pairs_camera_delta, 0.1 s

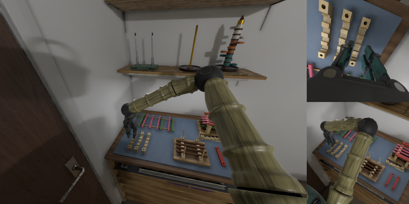R -163 248 780, 1 86 51, -99 -8 15, 33. Base. Camera 694, 0 -86 -51

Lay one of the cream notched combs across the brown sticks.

position x=+1 y=+3 z=+2 rotation rx=-0.1 ry=+0.1 rz=-0.1 | base forward=+0 left=+0 turn_left=+0.0
